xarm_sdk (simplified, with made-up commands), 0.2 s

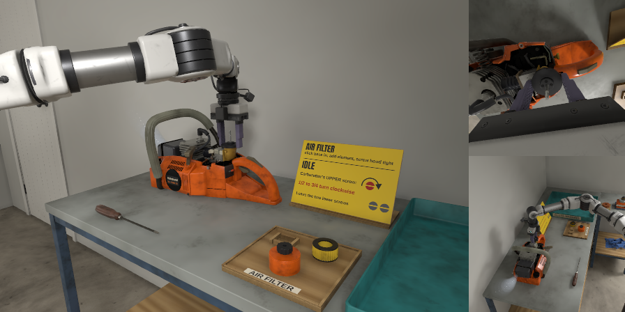R 826 228 160, 2 0 -100, 38 -92 0, 56. Base. Camera 355 -638 364, 47 85 -24, 87 -49 -4
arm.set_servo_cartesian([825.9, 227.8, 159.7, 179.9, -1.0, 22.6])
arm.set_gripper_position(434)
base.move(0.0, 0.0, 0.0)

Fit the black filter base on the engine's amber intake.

arm.set_servo_cartesian([822.4, 226.6, 137.7, 179.7, 0.0, 22.6])
arm.set_gripper_position(348)
base.move(-0.3, -0.1, 0.0)
